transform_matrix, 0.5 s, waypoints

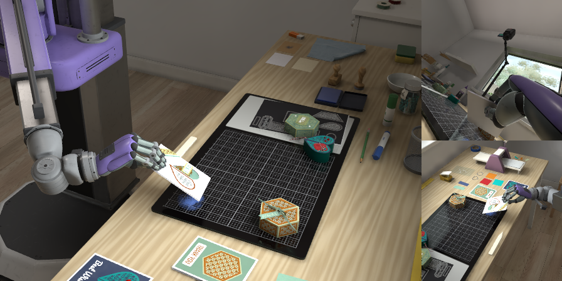R 291 579 106, -53 69 -49, -30 39 87, 0, tips 16 41 121, 22 55 121, 4 55 122, -13 54 119, -28 53 107. Camera 1092 1069 777, -76 -35 -55, -43 90 2
matrix: -0.793 -0.299 -0.530 0.291 -0.609 0.387 0.693 0.579 -0.002 0.872 -0.489 0.106; gripper: 0.000; thumb: 0.016 0.041 0.121; index: 0.022 0.055 0.121; middle: 0.004 0.055 0.122; ring: -0.013 0.054 0.119; little: -0.028 0.053 0.107

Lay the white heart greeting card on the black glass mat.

matrix: -0.715 -0.367 -0.595 0.162 -0.699 0.375 0.609 0.649 0.000 0.851 -0.525 0.082; thumb: 0.016 0.053 0.116; index: 0.021 0.046 0.118; middle: 0.004 0.052 0.121; ring: -0.013 0.053 0.119
